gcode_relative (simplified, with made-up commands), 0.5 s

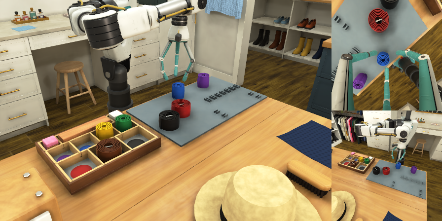R 408 -97 109, -1 -10 -99, -100 1 1, 66, tips 0 -40 200, 34 20 200, -34 20 199. Base. Camera 937 -999 543, -47 73 -49, 84 54 -1

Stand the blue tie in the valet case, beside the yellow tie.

G91 G1 X0.8 Y11.8 Z-17.8 A0.0 B0.0 C0.0 S65.4
